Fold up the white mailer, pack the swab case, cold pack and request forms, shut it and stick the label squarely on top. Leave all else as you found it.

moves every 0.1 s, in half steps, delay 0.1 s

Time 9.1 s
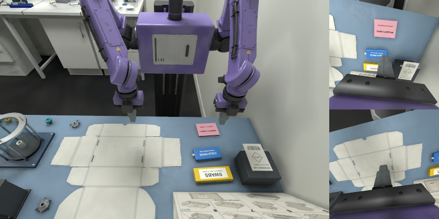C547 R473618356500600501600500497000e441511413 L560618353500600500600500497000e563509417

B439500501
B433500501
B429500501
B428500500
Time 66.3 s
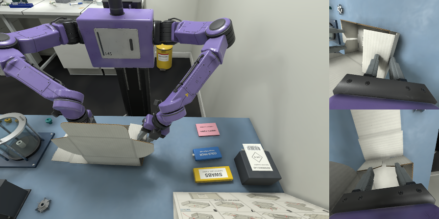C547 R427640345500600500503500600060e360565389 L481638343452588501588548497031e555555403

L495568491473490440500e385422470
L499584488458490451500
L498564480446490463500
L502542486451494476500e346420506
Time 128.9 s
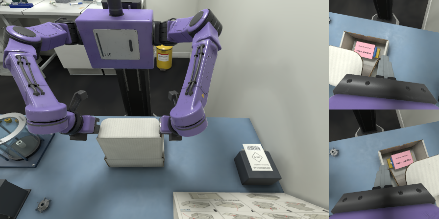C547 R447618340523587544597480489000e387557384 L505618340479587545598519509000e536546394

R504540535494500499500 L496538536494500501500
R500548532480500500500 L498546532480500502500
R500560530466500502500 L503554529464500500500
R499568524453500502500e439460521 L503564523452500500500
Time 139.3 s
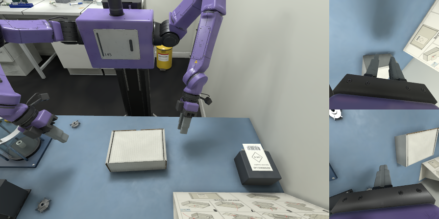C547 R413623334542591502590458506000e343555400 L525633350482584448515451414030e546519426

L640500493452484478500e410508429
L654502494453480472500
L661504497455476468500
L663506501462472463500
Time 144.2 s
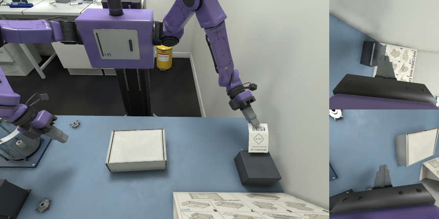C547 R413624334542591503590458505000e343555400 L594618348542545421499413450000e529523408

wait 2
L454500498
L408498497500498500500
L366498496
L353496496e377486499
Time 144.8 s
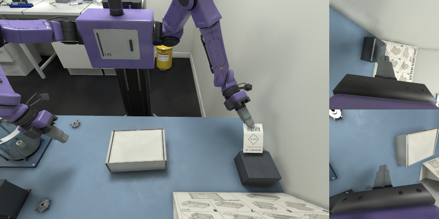C547 R413623334542591503591458506000e343555400 L586619347542545421500413450000e525522407

L353498498500498500500e374490509
L355500497500498500500e388486523
L357500499500496500500e415480536
L355500497e446474544
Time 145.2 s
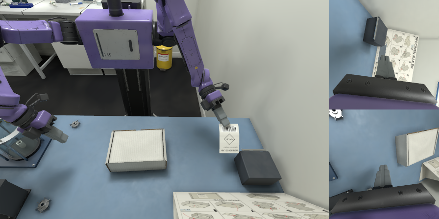C547 R413624334542591503590458505000e343555400 L562618347543545422500413450000e504520408

L355498497e466472546
L355498497e481476540
L355498497500498502500e492480533
L353498496e506484521
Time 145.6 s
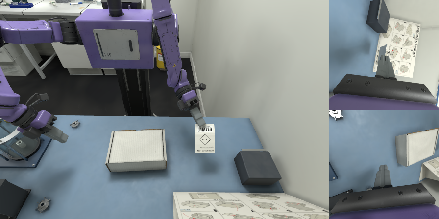C547 R413623334542591503590458505000e343555400 L538618346545545423501413450000e496516415

L353498496500498502500e517492506
L353498496500498500500e511500495
L354498494e499508488
L354496494500498500500e486514482
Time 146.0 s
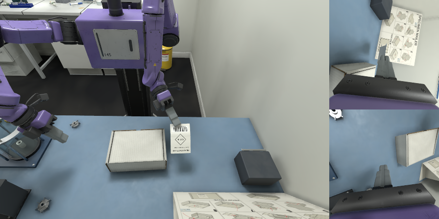C547 R413623334542591503590458506000e343555400 L514618346546545423502413450000e497514417

L354496494e468520484
L353496496500498502500e464524478
L355498497e461530475
L361498497500498502500e465534472
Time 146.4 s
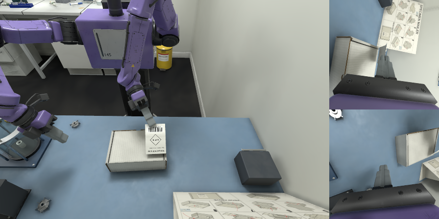C547 R413623334542591503590458506000e343555400 L493617345547545424502413450000e492517414

R500500500 L402500498e474528479
L446500498
L484500498500500500500
hold
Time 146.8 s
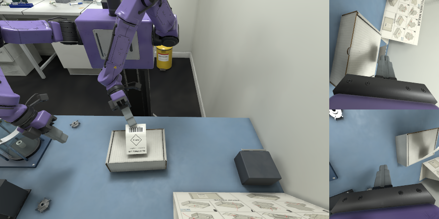C547 R412624333542591503590458505000e343555400 L474617345547545424503413450000e488522411

hold
hold
L500500500
L500502500
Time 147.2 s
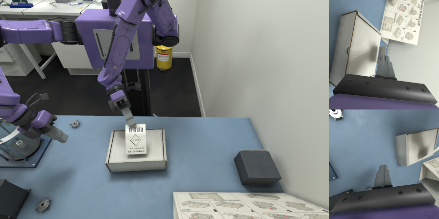C547 R413623334542591503590458506000e343555400 L475617345547545424503413450000e488522411

L500520504e502514482
L499540508e500528468
L498558516e495538461
L498562520e491544461
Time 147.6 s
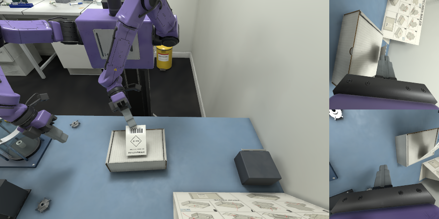C547 R413623334542591502590458506000e343555400 L474621346547545424503413450000e488524408

L497560522e493544461
L499556522e494542465
L500550518e498542468
L500546516e502540470
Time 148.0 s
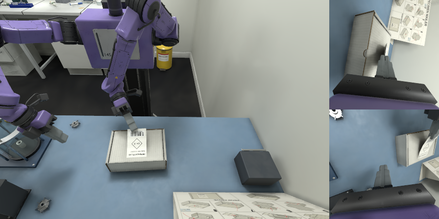C547 R413623334542591502590458506000e343555400 L474631349547545424503413450000e486531402

L499532510e505530476
L499516506500500500513
L500502504
L500494504
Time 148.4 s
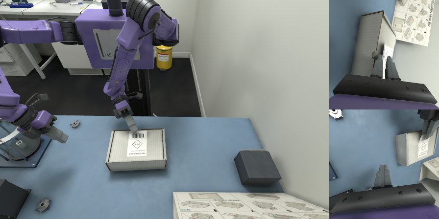C547 R413623333542591503590458505000e343555400 L474635350547545424503413451013e486536398

hold
L500494504
L500496518
L499494538
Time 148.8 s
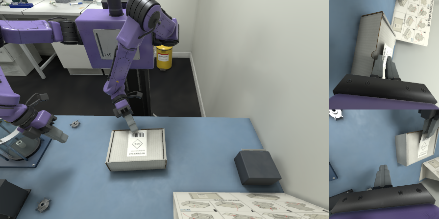C547 R413623334542591503590458505000e343555400 L474635351547545424503413450013e487536398

L498486554
L497478558
L497480542
L499488522
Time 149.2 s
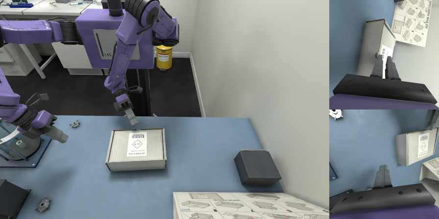C547 R413623334542591503590458506000e343555400 L473632359547545424503413450013e486533400

L501496506
hold
hold
hold
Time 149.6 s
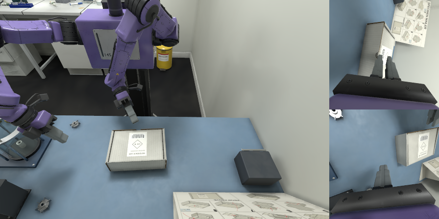C547 R413624333542591503590458505000e343555400 L473631361547545424503413450013e486532402

L456482477499514522503
L411468451501526544497
L371460434503538563500
L359466435504542569500e594504471
L350472442508544569500e595524461
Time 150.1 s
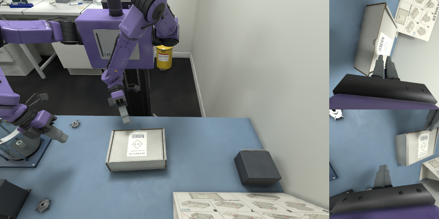C547 R413623334542591502590458506000e343555400 L465629357534551421511414450010e493529401

L347472451512546572500
L344470461517550573500
L348466476524554571496
L362466491531558564500
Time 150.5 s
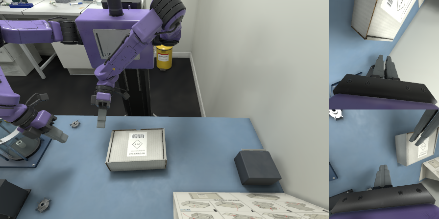C547 R413624334542591502590458506000e343555400 L438623346488561421531427439010e508534394

L381466504535560557492e582570472
L413474516541558541500
L440486527545556530500e515482512
L467500538543548513500e442408547
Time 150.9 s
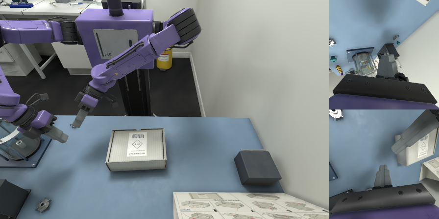C547 R413623334542591502590458506000e343555400 L418619346446563444528451418000e520544390

L491498521529532508500e381364582
L507494505518518502500e351370599
L521494492514512500500
L528502501517512494500
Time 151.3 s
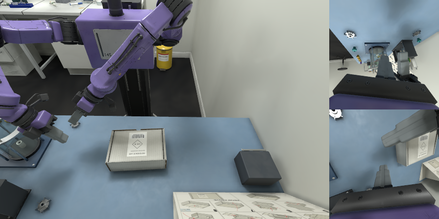C547 R413623334542591503590458505000e343555400 L414618350432567470512470405000e507528399

L550518504524516483500
L580532502530518469500e445492526
L614544493532516455500e465504510
L636550488531510447500e487510492
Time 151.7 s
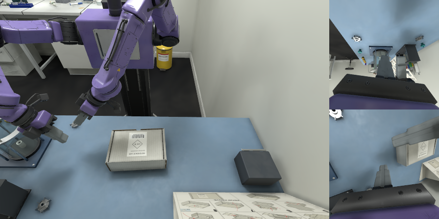C547 R413623334542591503590458505000e343555400 L421620350435574483502480402000e492522409

L648550479525502445500e498514486
L652548472519496444500e502516482
L651540466513492445500e506516481
L649536464509488445500e511518479
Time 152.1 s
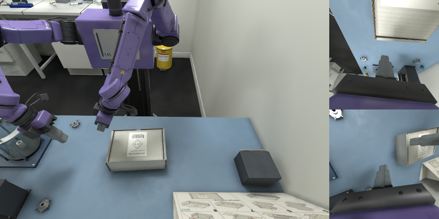C547 R413623334542591502590458506000e343555400 L441627348456590497495494400000e491523407

L650528462504484446500e513516479
L648524461502482448500e515518478
L616532470501486460500e515522474
L569548482499492476500e510528471
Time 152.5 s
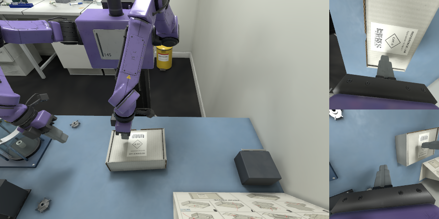C547 R413623334542591502590458506000e343555400 L468633341489599500502500400000e493526404

L527550493e503526474
Le500518484
L498506500
L498488502500500500540
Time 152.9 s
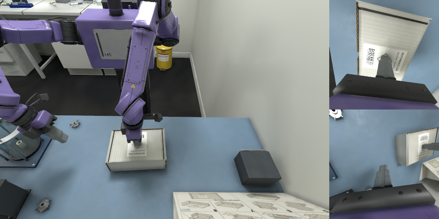C547 R413623334542591502590458505000e343555400 L477639338500600500506500400000e495529400

L498482502502500500540
L498486500500500500540
L498492500500500500511
hold
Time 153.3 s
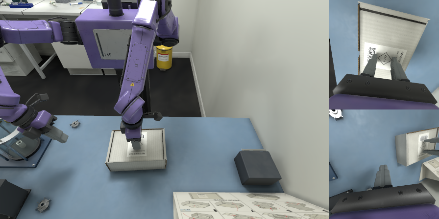C547 R413624334542591503590458505000e343555400 L477637338500600500506500400040e495529401

L500508500
L500520500
L500522502
L500514500
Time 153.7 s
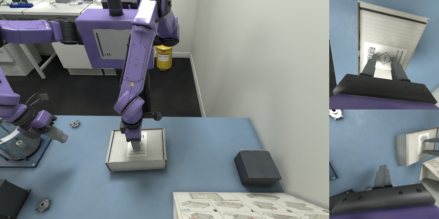C547 R413623334542591502590458506000e343555400 L477638339500600500506500400042e495529400

L500498502
L500488500502500500540
L500484500502500500540
L500486500500500500524
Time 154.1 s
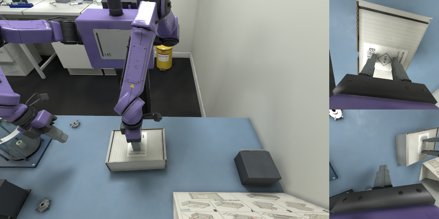C547 R413623334542591502590458506000e343555400 L477639339500600500506500400060e494529400

hold
hold
L500508500
L500518500
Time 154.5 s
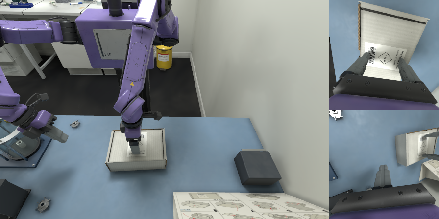C547 R413623334542591502590458506000e343555400 L477637339500600500506500400084e495528401

L502522500
hold
L500500500
L500488500
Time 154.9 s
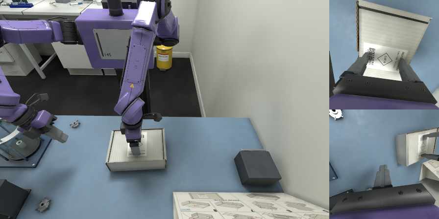C547 R413623334542591502590458506000e343555400 L477639339500600499506499400084e494529400

L500484500
hold
hold
hold
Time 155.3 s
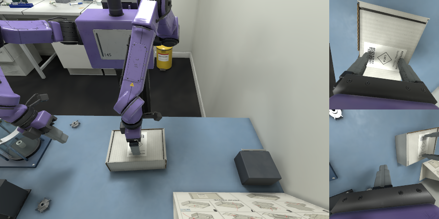C547 R413624333542591503590458505000e343555400 L477637338500600500506500400084e495528401

hold
L513464510
L528430521
L551414542
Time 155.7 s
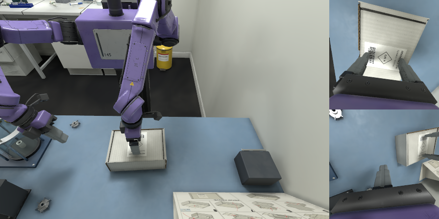C547 R413624333542591503590458505000e343555400 L477636339500600500506500400084e495528401

L571426561
L588448573
L596464576
L597472578e552452569
